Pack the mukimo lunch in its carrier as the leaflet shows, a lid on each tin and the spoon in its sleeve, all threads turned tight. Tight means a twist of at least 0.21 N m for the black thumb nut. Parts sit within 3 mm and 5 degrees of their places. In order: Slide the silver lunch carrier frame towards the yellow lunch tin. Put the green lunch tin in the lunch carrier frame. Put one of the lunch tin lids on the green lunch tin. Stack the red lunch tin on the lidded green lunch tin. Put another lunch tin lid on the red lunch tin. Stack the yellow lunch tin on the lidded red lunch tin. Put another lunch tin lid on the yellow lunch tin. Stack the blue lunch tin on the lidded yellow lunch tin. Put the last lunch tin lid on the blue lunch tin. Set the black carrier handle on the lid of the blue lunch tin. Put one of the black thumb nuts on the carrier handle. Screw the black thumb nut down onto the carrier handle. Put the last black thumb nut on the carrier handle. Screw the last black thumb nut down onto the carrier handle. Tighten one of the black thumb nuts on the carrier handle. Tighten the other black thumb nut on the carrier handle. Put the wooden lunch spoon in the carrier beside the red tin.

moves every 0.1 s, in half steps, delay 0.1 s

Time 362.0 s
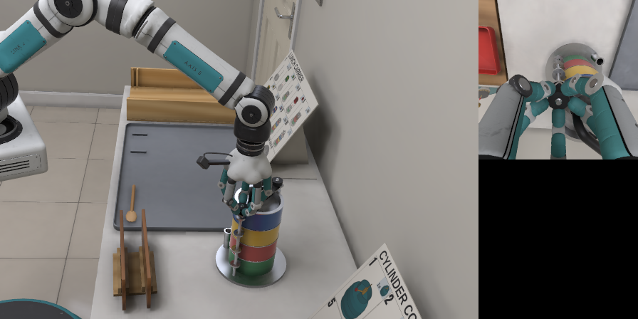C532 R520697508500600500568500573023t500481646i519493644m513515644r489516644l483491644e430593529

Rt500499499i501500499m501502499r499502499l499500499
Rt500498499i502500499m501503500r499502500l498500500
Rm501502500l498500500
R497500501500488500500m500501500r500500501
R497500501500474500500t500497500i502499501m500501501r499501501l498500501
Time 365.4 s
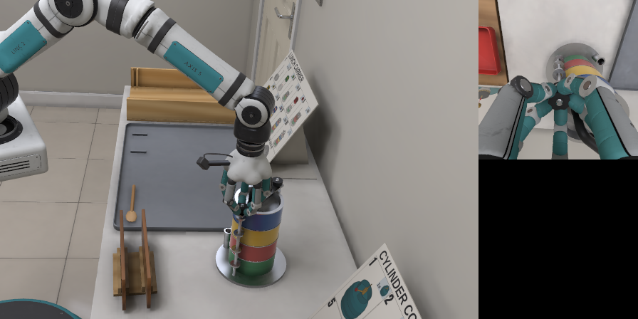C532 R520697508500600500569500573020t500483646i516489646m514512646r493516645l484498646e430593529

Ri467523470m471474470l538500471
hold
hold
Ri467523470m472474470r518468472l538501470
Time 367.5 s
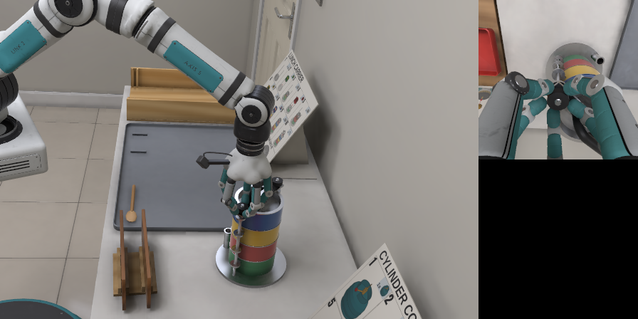C532 R520697508500600500569500572031t500476645i523495646m511520646r482515646l478491646e430593529

R497498501500466500500t500500501i500498501m503501501r502503501
R497498501500464500500m500499500
R496498500500474500500m499498500l501500500
hold
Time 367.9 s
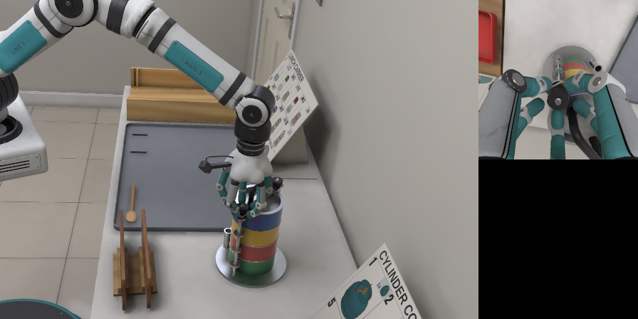C532 R520697508499600500552500586037t500474646i525492647m516523647r484521647l474492647e430593529

hold
Rl501501500
Rt500503500i497501500m498497500r503497500l504502500
Rt500505500i496502500m497496500r503496500l505502500
Ri495502500m497496500r503496500l506502500
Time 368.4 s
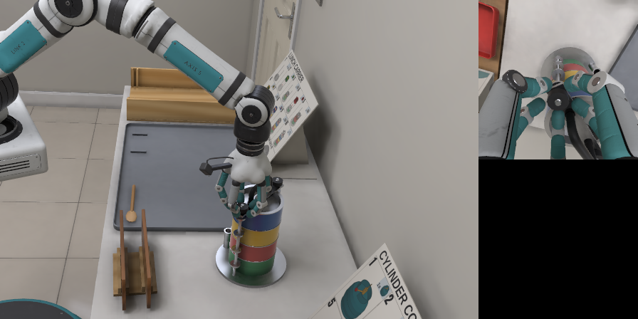C532 R520697508499600500548500588035t500475646i524492647m515521647r485520647l476492647e430593529

Rt500505500i495502500m497496500r503496500l506502500
Rt500505500i495502500m497496500r503496500l506502499
Rt500501500i495502500m498498500r503495500l501500499
Rt500506497i491503496m494492496r505492496l511503495
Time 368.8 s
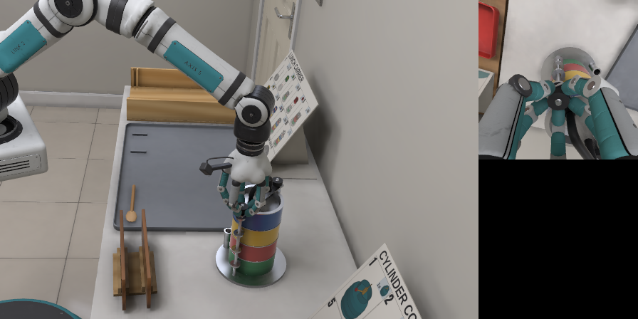C532 R520697508499600500548500588025t500480647i519494647m512517647r488516647l481494648e430593529

Rt500517490i477507485m485480485r514480485l525508484
Rt500521487i472509480m483476480r518476479l531510479
Rr517477480
R497496501501508498500l528511480
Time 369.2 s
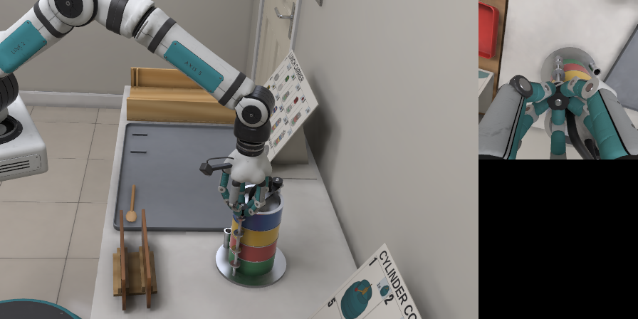C532 R520697508499600500548500588021t500482646i517495647m511515646r490514646l483494647e430593529

R497496501500522500500i473508481
R497496501500532500500t500521487i472509479m482476479r517476479l529511478
R497496501500536500500t500523485i469510475m480473476r517473476l533511475
R497496501500528500500t500526483i465513471m478471472r518469473l535510472
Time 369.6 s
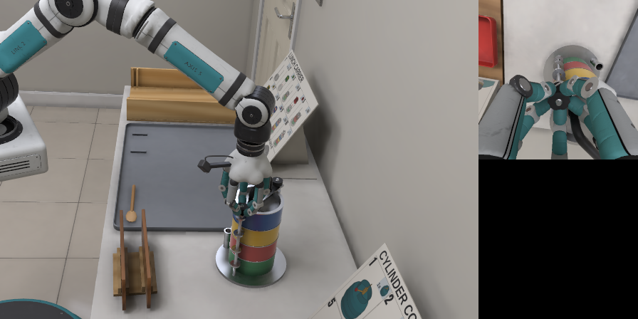C532 R520697508499600500562500579021t500482646i517493646m512515646r492516646l483496646e430593529

R497496501500514500500t500527481i465514469m476471469r517467470l537508470
Ri465515470m475471470r516467471l537507471
Ri466516470r515466471l537506471
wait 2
Ri466517470m475472471r514466471l537505471
R497494501
Ri467518470r513465471l538504471
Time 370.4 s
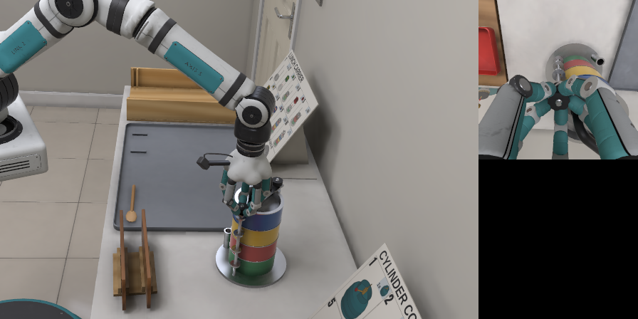C532 R520697508499600500569500573020t500482646i516492646m513514646r493516646l483497646e430593529

hold
hold
Ri467519469m474473470r513465470
hold
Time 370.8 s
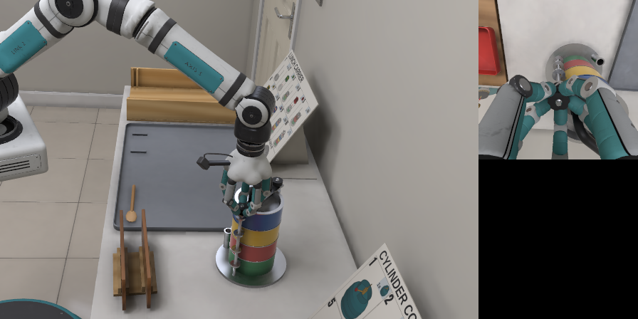C532 R520697508499600500568500573020t500482646i516492646m512514646r493516646l484496646e430593529

Rt501527481r513464470l538503471
Rm477471471l537505471
Rm479470471l536508471
Rt501521487i472514478m484476480r514473478l528508480
R497494501500504500500t500507496i490506494m494491494r504489494l510503494
